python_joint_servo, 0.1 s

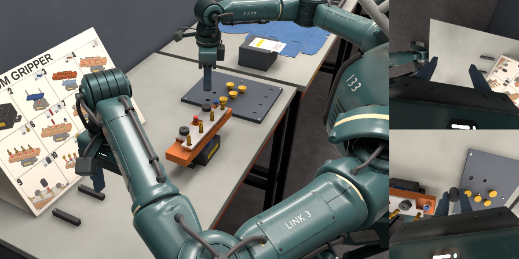R joints 90 34 -84 85 -91 96 -154, 520 -171 98, 0 -1 -100, 42 -91 0, 24. L joints 91 67 -72 102 93 -108 -56, 435 362 172, 1 2 -100, 100 -2 1, 76. Torso joints 254. Base. Camera 76 758 699, 37 -71 -60, -89 -46 0
right.servo_j([1.562, 0.601, -1.465, 1.488, -1.588, 1.679, -2.684])
right.gripper.move(0.024)
left.servo_j([1.583, 1.169, -1.257, 1.772, 1.624, -1.888, -0.981])
left.gripper.move(0.076)
torso.move(0.254)
base.move(0.000, 0.000, 0.000)

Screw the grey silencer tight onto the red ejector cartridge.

right.servo_j([1.591, 0.497, -1.448, 1.514, -1.561, 1.712, -2.708])
right.gripper.move(0.000)
left.servo_j([1.583, 1.170, -1.257, 1.773, 1.623, -1.887, -0.981])
